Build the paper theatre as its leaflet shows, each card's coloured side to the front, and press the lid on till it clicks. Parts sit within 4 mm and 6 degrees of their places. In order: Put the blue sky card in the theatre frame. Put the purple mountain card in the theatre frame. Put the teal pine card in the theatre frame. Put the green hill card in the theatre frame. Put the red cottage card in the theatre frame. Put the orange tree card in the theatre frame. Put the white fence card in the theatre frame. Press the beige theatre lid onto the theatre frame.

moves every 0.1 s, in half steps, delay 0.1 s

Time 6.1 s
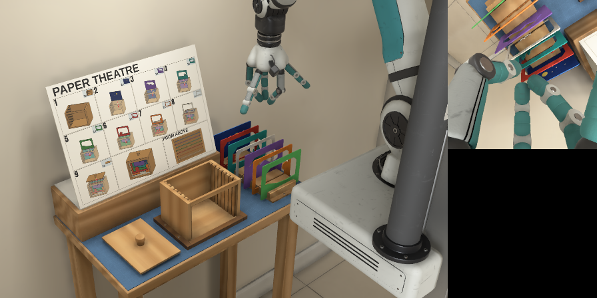C532 R531672596501600500435500576012t500485646i613463629m508511646r492511646l387463629e570551522

hold
Ri504499497l496499497
Ri504499496m500501500r500501500l496499496
hold
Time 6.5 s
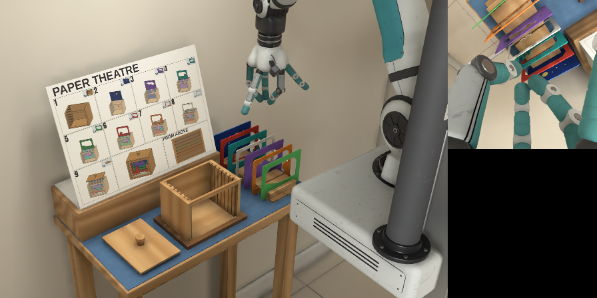C532 R531672595501600500435500576013t500485647i610464632m509511647r491511647l390464632e570551522

R496504505499500502500i501500499l499500499
R488514516
R476528532498502503500
R464544548496502505500
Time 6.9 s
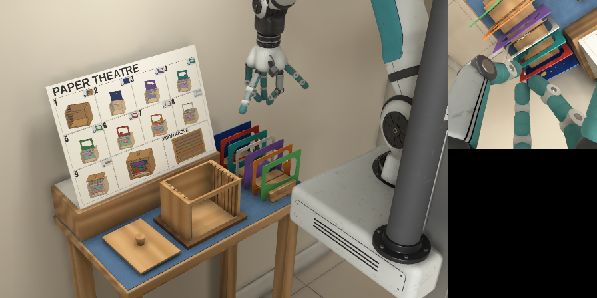C532 R529673597500600500435500576014t500485647i613464629m509512647r491512647l387464629e569552524

R457554558495500506500
R454556561495500506500
R454558561497500508500
R454560558497500508500
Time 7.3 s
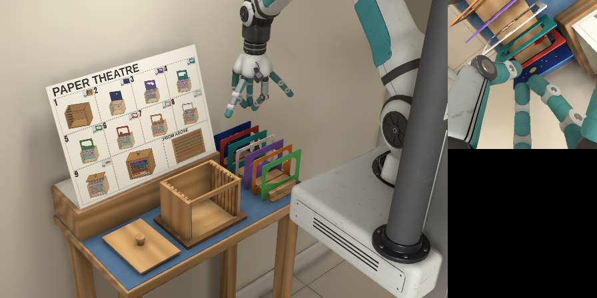C532 R520684609497600496435501576014t500485647i613464629m509512647r491512647l387464629e562564537

R460566553497500508500
R468572543498500506500
R481568528498500506500
R492554511
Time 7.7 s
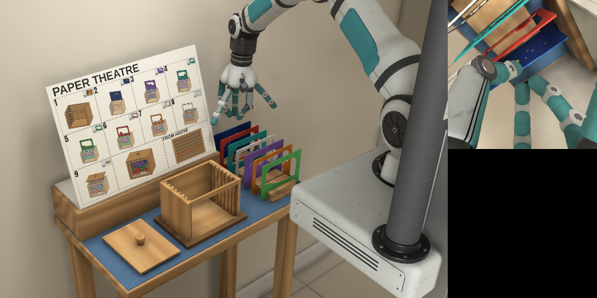C532 R511699620492599493435501576014t500485647i613464629m509512647r491512647l387464629e556581548

R500540503499500504500
R502532497
R503522500
hold
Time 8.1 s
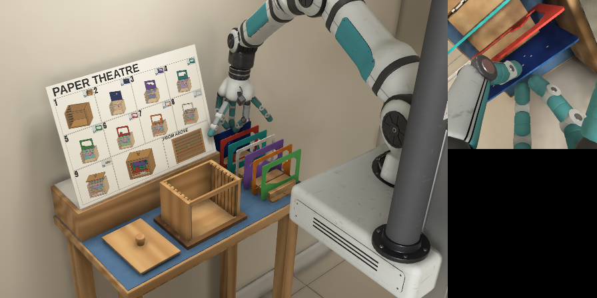C532 R510709622490599491435500576014t500485647i613464629m509512647r491512647l387464629e555589552

hold
hold
hold
R501498498t500504500m498497500r502497500
Rt500505500m497496500r503496500
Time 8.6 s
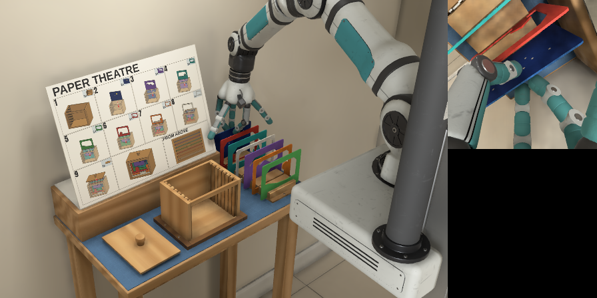C532 R510710622490599491435500576014t500485647i613464629m509512647r491512647l387464629e555589553

Rt500505500m497496500r503496500
Rt500505500m496495500r504495500
Rt500505500m496494501r504494501
Rt500505500m495494501r505494501
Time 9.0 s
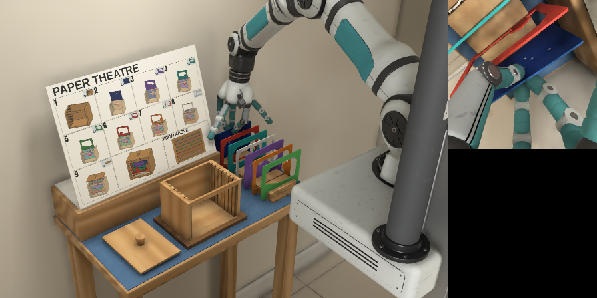C532 R510710622490599491435500576005t500491647i613464629m507508648r493508648l387464629e555589553

R501492498t500503497i499500501m496497496r504497496l501500501
R501482498t500505495i494502505m495495493r505495493l506502505
R503474500
R503468500t500508497i494502505m494493496r506493496l506502505
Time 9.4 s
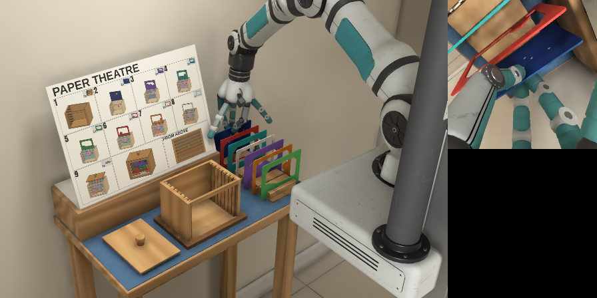C532 R510709622490599491435500576002t500492646i612464630m506507648r494507648l388464630e555588552

R503454500t500507498i494502505l506502505
R501430498i494502505l506502505
R502410497i494502504r507493495l506502504
R501398498i494502504m493493495l506502504
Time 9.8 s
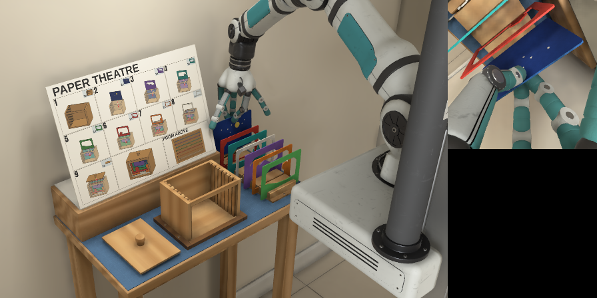C532 R510699622490599491435500576001t500493647i604467637m506507649r494507649l396467637e556583550

R506396492i494502504r507493495l506502504
R514400478i493502504l507502504
R525422454501500498500
R532456427503500500500
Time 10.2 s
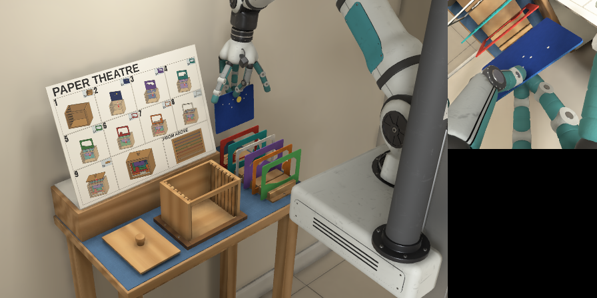C532 R511678620490599492435499576001t500493647i597469641m506507649r494507649l403469641e560571543

R520484407503500500500
R492496401503500500500
R462500404
R444500411501500498500
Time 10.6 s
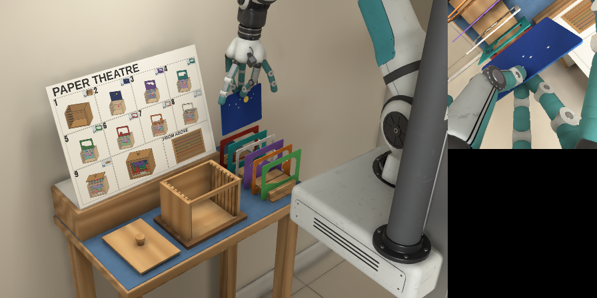C532 R514672602490599495435497576001t500493647i594470643m506507649r494507649l406470643e564557529

R438500413504500498500
R438500413t500505497m493492494r507492494
R438500413503500500500
R438500416
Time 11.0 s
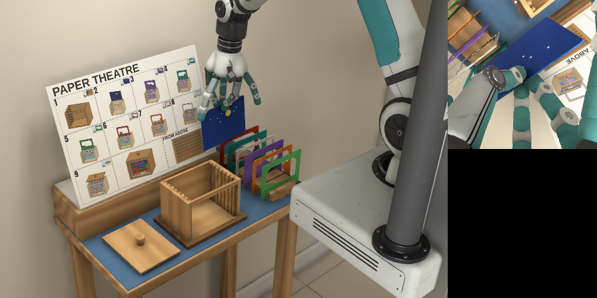C532 R501672583491600497435496576001t500493647i594470643m506507649r494507649l406470643e560553519

R438502416502500501500
R440504417502500501500
R450506430
R466510449500500500500
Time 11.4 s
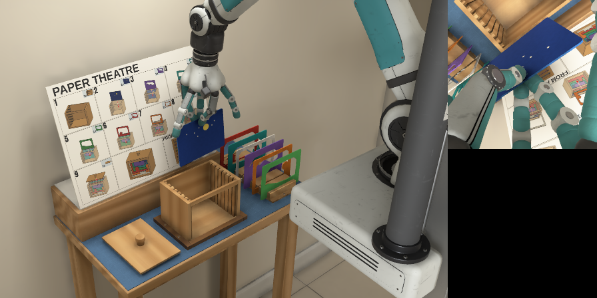C532 R487673565491600499435495576000t500492647i594470643m506506649r494506649l406470643e556551512

R482508471
R494504488
hold
hold
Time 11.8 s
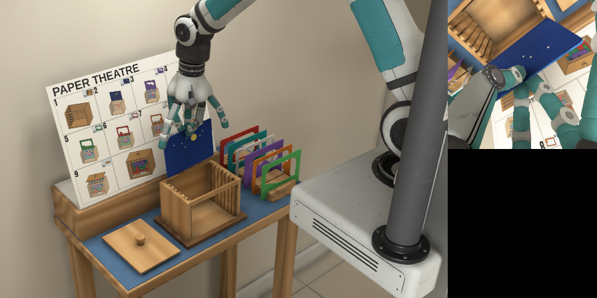C532 R481675558492600499435495576000t500492647i594470643m506506649r494506649l406470643e553552510

hold
R502506501503500502500
R502516501505500504500
R502520501
